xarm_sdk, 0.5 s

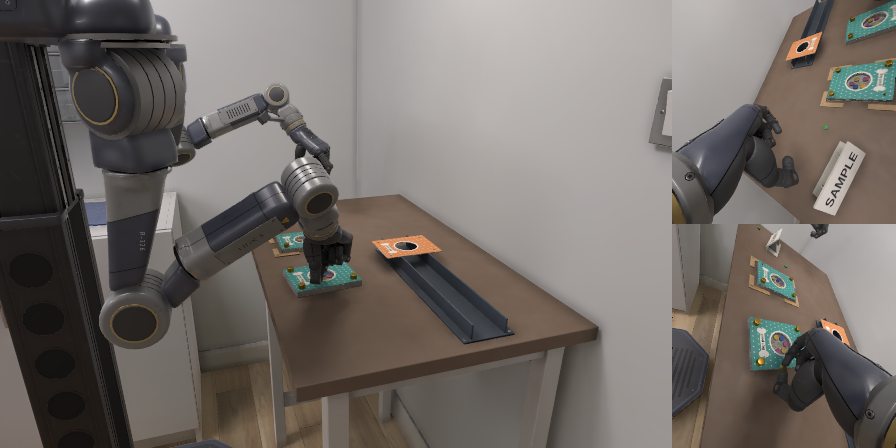R 341 -105 31, 0 0 -100, 46 89 0, 1, tips 18 35 106, 18 57 108, 6 44 63, -10 41 56, -22 42 51. L 432 339 103, 0 0 -100, -71 71 -1, 25, tips 17 -19 106, 16 -74 108, 6 -43 74, -10 -40 66, -22 -39 59. Base. Camera 166 -839 416, 25 90 -34, 96 -27 -1
right.set_servo_cartesian([341.0, -105.3, 31.2, -179.8, 0.1, 152.7])
right.set_gripper_position(10)
right.move_thumb(18.4, 34.5, 106.2)
right.move_index(18.4, 56.8, 108.1)
right.move_middle(6.1, 44.5, 62.7)
right.move_ring(-9.7, 41.5, 56.5)
right.move_little(-21.9, 41.8, 50.9)
left.set_servo_cartesian([431.6, 339.2, 102.7, -179.7, 0.0, -134.8])
left.set_gripper_position(217)
left.move_thumb(16.6, -19.4, 106.3)
left.move_index(16.3, -74.4, 107.9)
left.move_middle(6.3, -43.3, 74.2)
left.move_ring(-10.1, -40.0, 65.9)
left.move_little(-21.5, -38.7, 59.1)
base.move(0.0, 0.0, 0.0)

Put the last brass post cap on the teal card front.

right.set_servo_cartesian([332.1, 23.0, 32.8, -180.1, 0.2, 152.6])
right.set_gripper_position(1)
right.move_thumb(20.1, 53.6, 94.1)
right.move_index(22.4, 38.7, 95.0)
right.move_middle(6.1, 44.6, 62.3)
right.move_ring(-10.7, 43.1, 55.7)
right.move_little(-21.3, 41.1, 51.4)
left.set_servo_cartesian([431.7, 339.1, 102.7, -179.7, 0.0, -134.8])
left.set_gripper_position(219)
left.move_thumb(15.9, -18.7, 106.8)
left.move_index(16.3, -74.3, 107.0)
left.move_middle(6.3, -43.3, 74.3)
left.move_ring(-10.2, -39.9, 66.0)
left.move_little(-20.7, -38.8, 58.7)
